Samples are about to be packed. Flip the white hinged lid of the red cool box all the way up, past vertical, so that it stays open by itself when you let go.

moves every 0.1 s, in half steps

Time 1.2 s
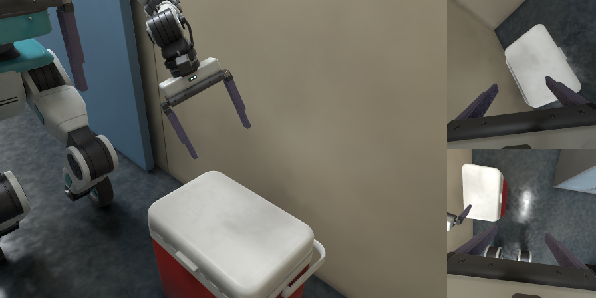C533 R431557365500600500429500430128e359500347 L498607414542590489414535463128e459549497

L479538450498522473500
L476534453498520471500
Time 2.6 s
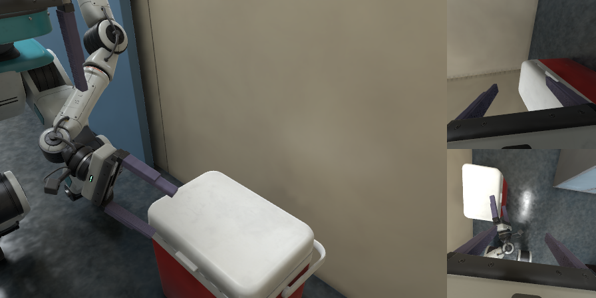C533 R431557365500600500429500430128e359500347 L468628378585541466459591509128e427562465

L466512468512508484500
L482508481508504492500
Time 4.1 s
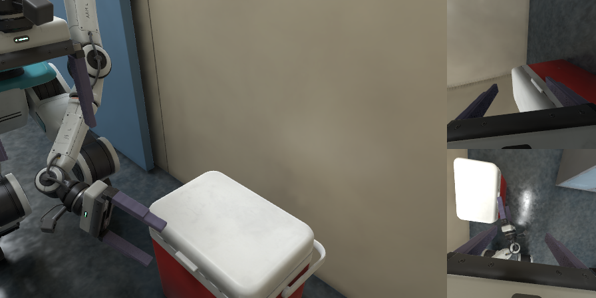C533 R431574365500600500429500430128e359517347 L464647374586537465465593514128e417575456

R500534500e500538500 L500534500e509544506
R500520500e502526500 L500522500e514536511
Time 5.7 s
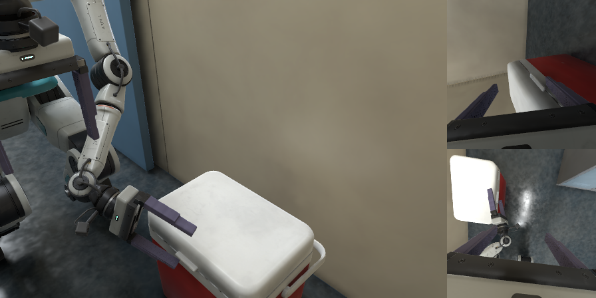C533 R431579365500600500429500430128e359522347 L479652378586538466465593514128e428582461

L505490503
L503486503498498500500
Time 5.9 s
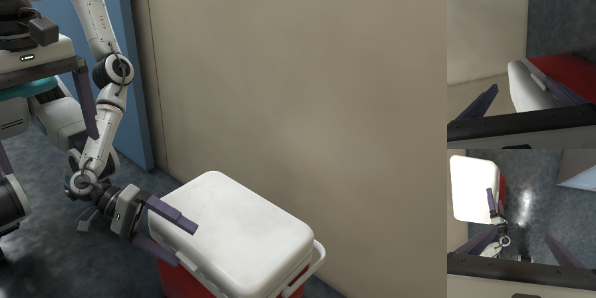C533 R431579365500600500429500430128e359522347 L480651378586538466465592514128e429582462

L502484502494498499500
L503476505492496500500
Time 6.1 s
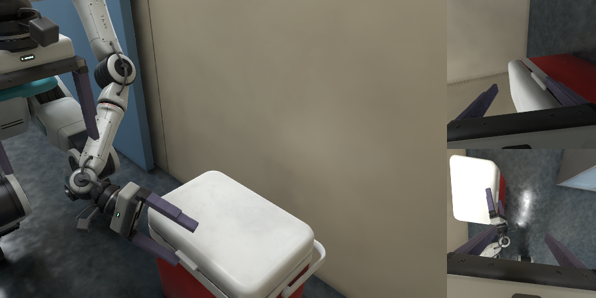C533 R431579365500600500429500430128e359522347 L480650378586537466465593512128e430582463

L505466507489494502500
L506458512485492501500
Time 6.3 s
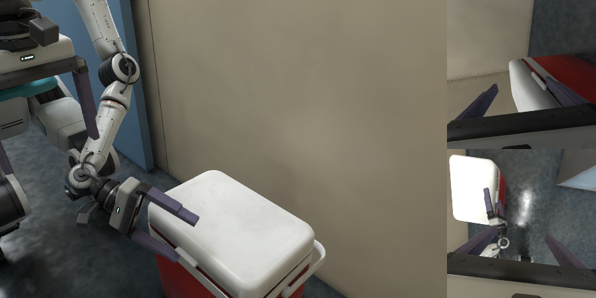C533 R431579365500600500429500430128e359522347 L480646379587537466463593507128e432583466

L509450516481490502500
L512442521479486503500
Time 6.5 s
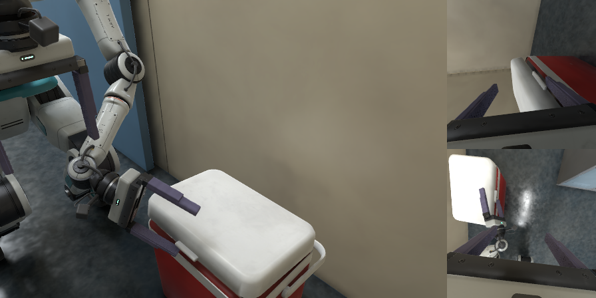C533 R431579365500600500429500430128e359522347 L481641381587536467462592500128e435583469

L517434526477484503500
L520432529474482504478
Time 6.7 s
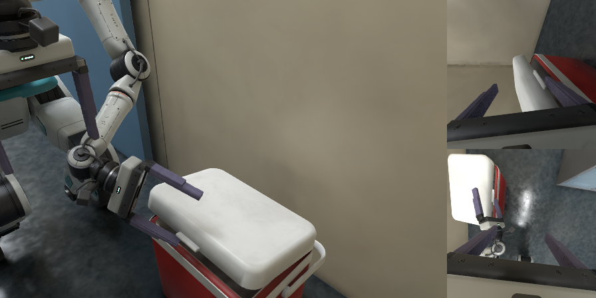C533 R431579365500600500429500430128e359522347 L482634384588535469460591489128e438583473

L521436534474480506500e522494528
L521442534474478506460e519494523
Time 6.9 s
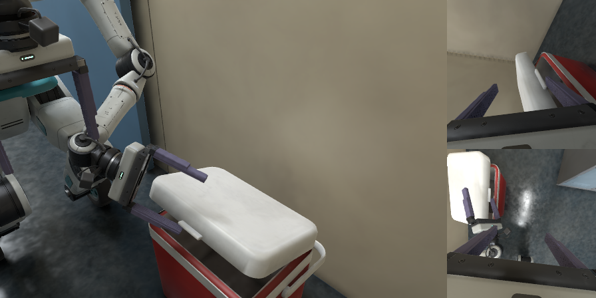C533 R431579365500600500429500430128e359522347 L484627387589535472458588478122e440583477

L525446534473478508460
L529450535475478511460
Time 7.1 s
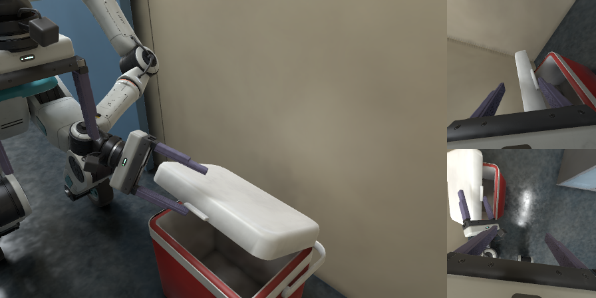C533 R431579365500600500429500430128e359522347 L487621391590536476457583465082e442582480

L532452538479478512476
L537456537480478514474
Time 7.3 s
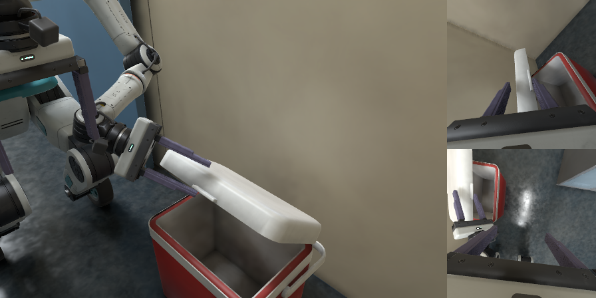C533 R431579365500600500429500430128e359522347 L490615395590539480456578455059e444582482

L541460538480478516500
L544464539482478516478
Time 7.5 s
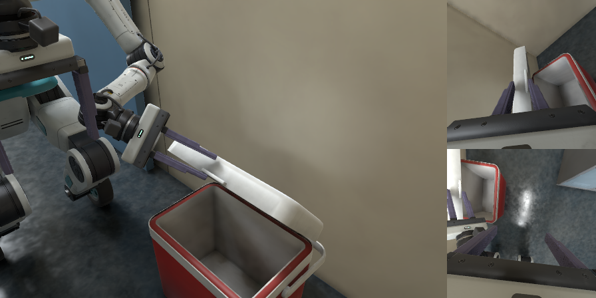C533 R431579365500600500429500430128e359522347 L495610399589544484455571445036e446581484

L546470539484480517500
L551472545484480517500e525486524
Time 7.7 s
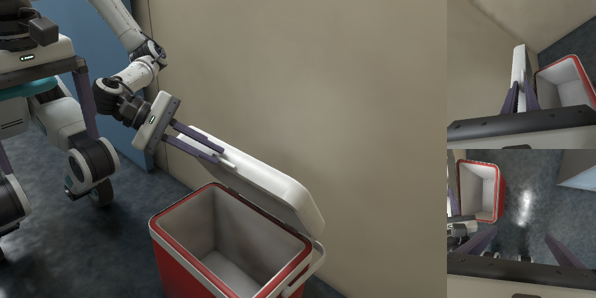C533 R431579365500600500429500430128e359522347 L499607404586549488455564438016e448580486

L558474552483482519500
L567476558485484521503
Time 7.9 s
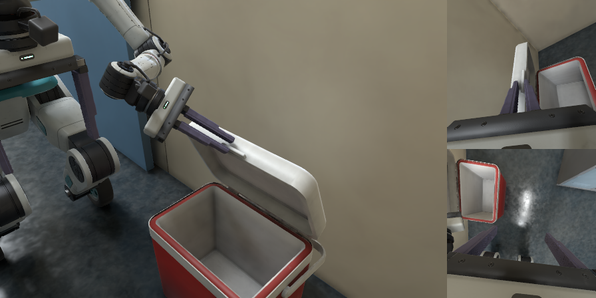C533 R431579365500600500429500430128e359522347 L505603409583554490455556430015e451579490

L570484563487484522500
L570492563489484520504
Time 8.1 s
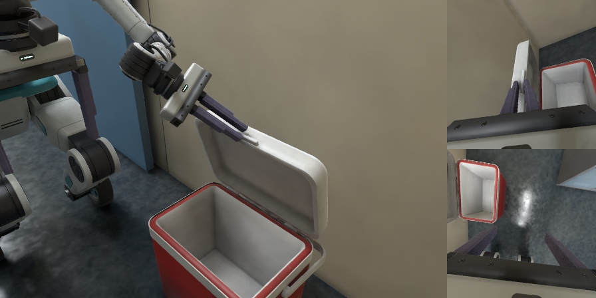C533 R431579365500600500429500430128e359522347 L513600416579561492455548425015e454577494

L566500560489488520500
L560500553489490520500
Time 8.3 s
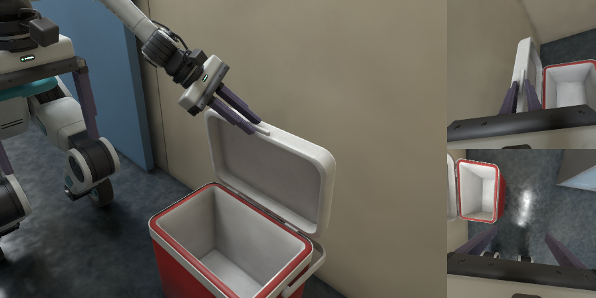C533 R431579365500600500429500430128e359522347 L520600423574567493456542421019e456575498

L551502548490492518500e520480531
L544506541491492514503
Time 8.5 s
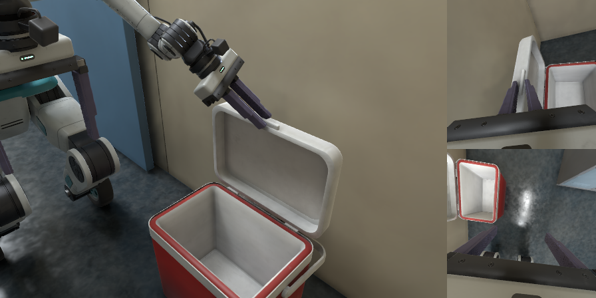C533 R431579365500600500429500430128e359522347 L526599428569572493455535418020e458573502

L537508535493494513500
L531508527495496511500
